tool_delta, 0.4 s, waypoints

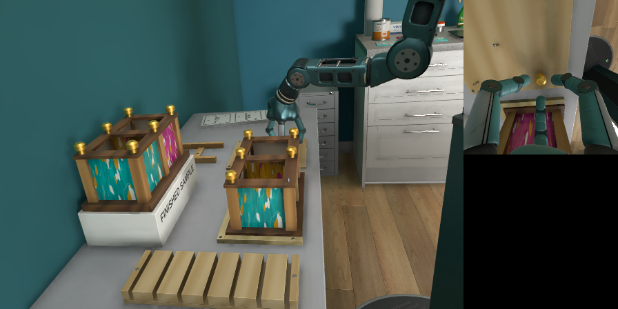R 112 467 1074, 0 100 0, 70 0 -72, 42, tips 0 -29 152, 25 14 152, -25 15 152. Base. Camera 525, -4 40 91, 99 11 0

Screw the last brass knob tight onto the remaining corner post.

R498500524500500500491t500505500i496498500m504498500 B500500500
